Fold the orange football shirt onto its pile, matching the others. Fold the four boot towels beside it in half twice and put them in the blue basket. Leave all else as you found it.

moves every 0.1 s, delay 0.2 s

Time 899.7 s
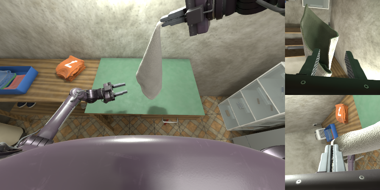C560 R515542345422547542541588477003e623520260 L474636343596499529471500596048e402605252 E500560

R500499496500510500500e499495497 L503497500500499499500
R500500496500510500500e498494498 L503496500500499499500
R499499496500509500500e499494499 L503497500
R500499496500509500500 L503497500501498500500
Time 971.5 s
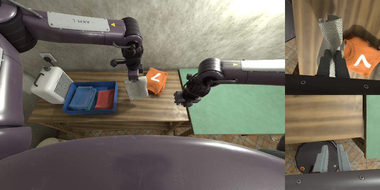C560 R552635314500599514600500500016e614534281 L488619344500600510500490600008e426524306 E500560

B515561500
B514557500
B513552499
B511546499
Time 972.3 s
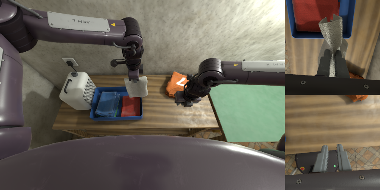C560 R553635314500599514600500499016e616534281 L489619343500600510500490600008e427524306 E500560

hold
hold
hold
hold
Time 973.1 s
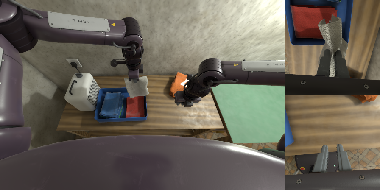C560 R552635314500599514600500499016e614534281 L489619344500600510501490600008e425524307 E500560

hold
hold
hold
hold
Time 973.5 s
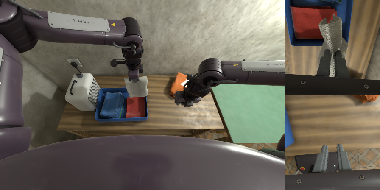C560 R553635314500599514600500499016e615534281 L489619344500600510500490600008e426524306 E500560

hold
hold
hold
R499499499
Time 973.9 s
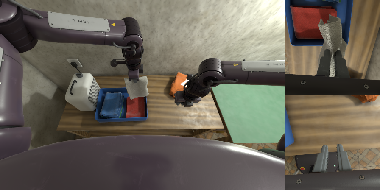C560 R553635314500599514600500499016e615534281 L489619344500600510500490600008e426524306 E500560

hold
hold
hold
hold
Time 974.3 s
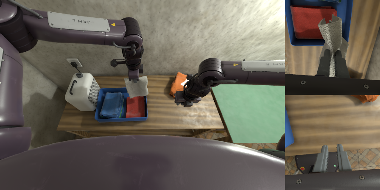C560 R553635314500599514600500499016e615534281 L489619344500600510500490600008e426524306 E500560

hold
hold
hold
hold
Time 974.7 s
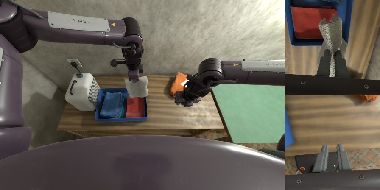C560 R553635314500599514600500499016e615534281 L489619344500600510500490600008e426524306 E500560

hold
hold
hold
hold
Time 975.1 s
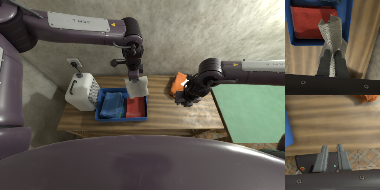C560 R553635314500599514600500499016e615534281 L489619344500600510500490600008e426524306 E500560

hold
hold
hold
hold
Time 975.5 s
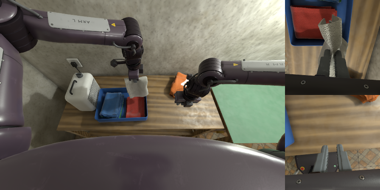C560 R553635314500599514600500499016e615534281 L489619344500600510500490600008e426524306 E500560

hold
hold
hold
hold
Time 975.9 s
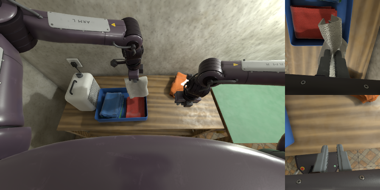C560 R553635314500599514600500499016e615534281 L489619344500600510500490600008e426524306 E500560

hold
hold
hold
L497501499501500500500
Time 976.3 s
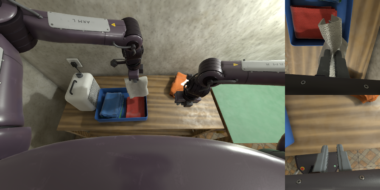C560 R553635314500599514600500499016e615534281 L489619344500600510500490600008e426524306 E500560

L495503500501501500500
L494504500501501500500
L494504501502502499500
L494505501502502499500
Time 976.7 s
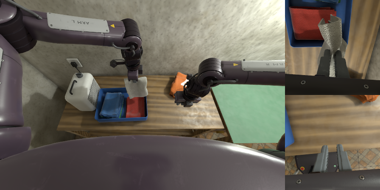C560 R553635314500599514600500499016e615534281 L487621344500599511503489599008e425525306 E500560

L494505501502502500500
L494506501502503500500
L494506502502503500500
L495506502503503500500
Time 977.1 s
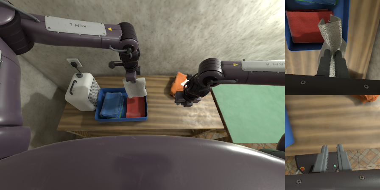C560 R553635314500599514600500500016e615534281 L485623345501599513506487599008e423526306 E500560

L495507502503503500500
L495508502503504500500
L496508503503504499500
L496508503503503499500
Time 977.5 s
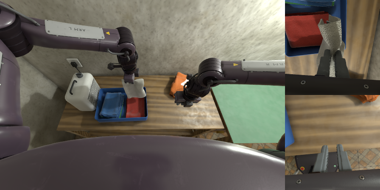C560 R553635314500599514600500499016e615534281 L483627347502599517512483598008e421527306 E500560

L496509503503502500500
L497509503503502500500
L498510503503502499500
L498510504503502499500
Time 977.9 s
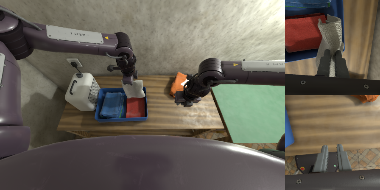C560 R553635314500599514600500499016e615534281 L482631348503598519514481597008e420530306 E500560

L497509504503502500500
L497508504504502500500
L498507504503502499500
L499506505503502499500
